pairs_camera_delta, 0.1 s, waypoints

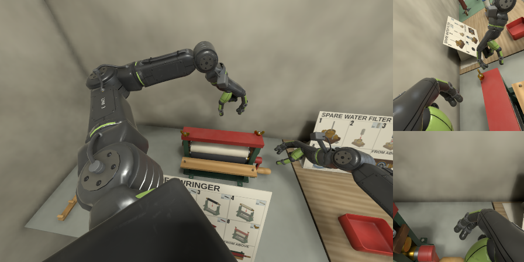R 350 106 591, -57 47 67, 40 -55 73, 54, tips 15 10 124, 24 83 125, 8 76 124, -10 41 62, -22 39 55. L 131 -74 534, 1 71 70, -98 16 -15, 55, tips 15 -12 124, 23 -82 125, 7 -82 125, -10 -40 66, -22 -39 60. Base. Head 53 45. Camera 663, 0 -71 -71

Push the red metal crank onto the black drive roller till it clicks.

R: position x=+38 y=-18 z=-30 rotation rx=-0.5 ry=+0.0 rz=-0.2 grip=+1 thumb thumb_x=+0 thumb_y=+1 thumb_z=+1 index index_x=+0 index_y=-2 index_z=+0 middle middle_x=-1 middle_y=+4 middle_z=+0 ring ring_x=+0 ring_y=+0 ring_z=+1 little little_x=+1 little_y=-1 little_z=+3 | L: position x=+0 y=+1 z=+1 rotation rx=-0.1 ry=+0.0 rz=+0.0 grip=+1 thumb thumb_x=+0 thumb_y=+0 thumb_z=+0 index index_x=+0 index_y=-2 index_z=+0 middle middle_x=+0 middle_y=+0 middle_z=+1 ring ring_x=+0 ring_y=+0 ring_z=+0 little little_x=+1 little_y=+0 little_z=+0 | base forward=+0 left=+0 turn_left=+0.0 | head pan=-0.1 tilt=+0.0
